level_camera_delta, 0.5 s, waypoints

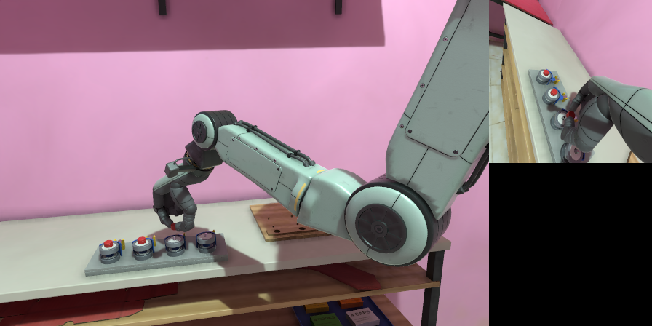R -165 307 679, -1 100 1, -75 -2 66, 5, tips 22 38 129, 24 71 131, 8 53 84, -13 50 75. Base. Camera 378, -1 23 97, 100 4 0

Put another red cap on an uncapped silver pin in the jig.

R497506499500500501497t500502499i500499499m500500500r500500500 B500500500
